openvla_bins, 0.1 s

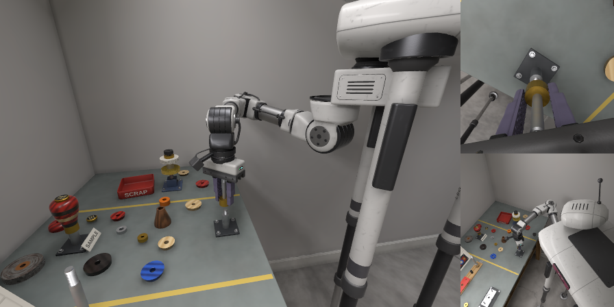R -17 128 590, 2 94 34, -82 -17 54, 31. Base. Camera 421, -2 -94 -33

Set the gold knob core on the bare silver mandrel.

128 132 130 128 128 128 43 128 128 128
